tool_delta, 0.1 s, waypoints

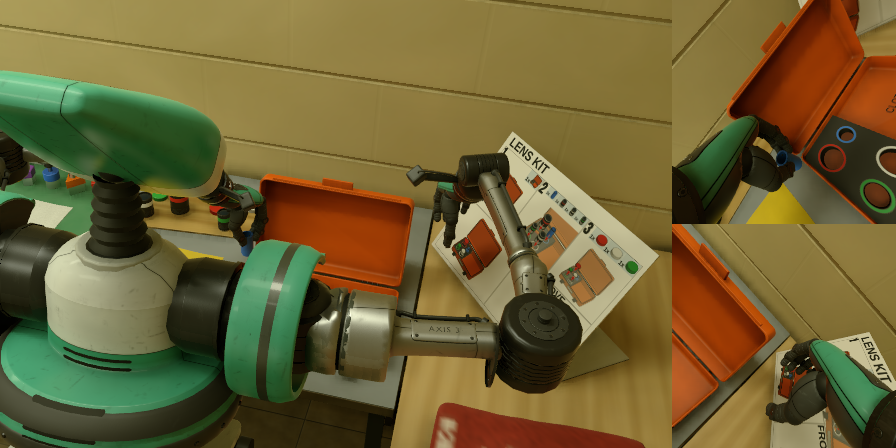R 240 763 1007, 0 100 0, -5 0 100, 60, tips 15 9 125, 21 84 125, 4 84 125, -12 85 122, -27 87 109. L -127 827 1035, 0 100 0, -61 0 -79, 14, tips 16 -34 123, 23 -60 124, 6 -65 125, -10 -43 56, -22 -42 51. Base. Camera 950, 3 60 80, 100 -5 0

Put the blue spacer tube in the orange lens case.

R499501501500500500501t500500500i500501500m500500500r500500500l500501500 L588482510500500500486t501483494i499505498m499513494r500500500l500500500 B500500500
